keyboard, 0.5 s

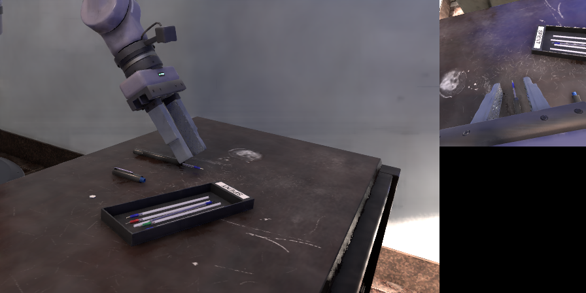R -24 227 679, 59 77 -25, -39 0 -92, 41. Camera 259, 3 30 95, 99 -11 0

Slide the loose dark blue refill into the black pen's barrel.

> a18 r48 w7 i3 j8 x1
